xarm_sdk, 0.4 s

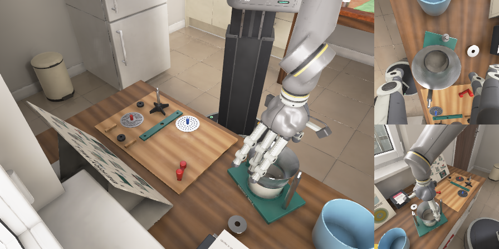R 669 104 917, 0 0 -100, 76 -65 0, 152, tips 0 -93 176, 30 121 160, 0 91 178, -30 122 159. Base. Camera 1193 -23 1461, -72 -16 -68, -22 98 -1
arm.set_servo_cartesian([669.0, 103.7, 917.1, 180.0, -0.1, 49.5])
arm.set_gripper_position(850)
arm.move_thumb(0.0, -93.1, 175.7)
arm.move_index(30.3, 121.1, 160.2)
arm.move_middle(0.0, 91.0, 178.1)
arm.move_ring(-30.3, 122.0, 158.7)
base.move(0.0, 0.0, 0.0)

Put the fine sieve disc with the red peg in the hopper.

arm.set_servo_cartesian([666.6, 99.1, 932.1, 180.0, -0.1, 49.5])
arm.set_gripper_position(764)
arm.move_thumb(0.0, -80.4, 176.0)
arm.move_index(30.3, 125.0, 156.2)
arm.move_middle(0.0, 78.3, 178.3)
arm.move_ring(-30.3, 123.8, 157.0)
base.move(-0.1, 0.0, 0.0)
